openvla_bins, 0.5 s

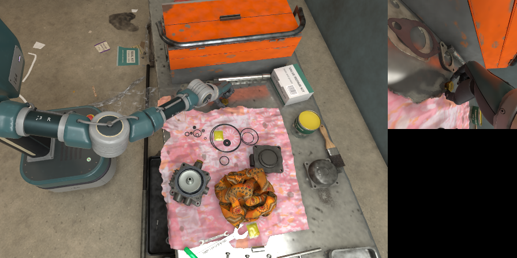R 126 -116 981, 45 49 74, 31 -87 39, 17, tips 15 24 124, 15 69 125, 7 44 74, -10 40 66, -22 39 60. Camera 862, 2 -41 -91

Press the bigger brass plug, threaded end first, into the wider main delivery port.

128 128 128 128 128 128 0 128 130 128 128 123 127 128 128 128 128 128 128 128 128 128
